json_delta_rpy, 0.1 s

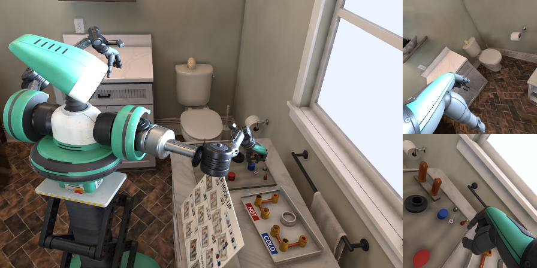R 364 -637 932, -1 0 -100, 63 -77 0, 11, tips 15 29 124, 15 65 125, 6 44 73, -10 40 65, -22 39 58. L 489 82 1238, 0 0 -100, -100 0 0, 96, tips 15 12 123, 21 -106 124, 4 -106 125, -13 -107 122, -28 -104 102. Base. Camera -860 -618 1884, 81 16 -56, 22 -97 4

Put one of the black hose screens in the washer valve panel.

{"right": {"position": {"x": 18.5, "y": 16.8, "z": -0.6}, "rotation": {"roll": -0.1, "pitch": 0.0, "yaw": 3.7}, "grip": 0.15}}
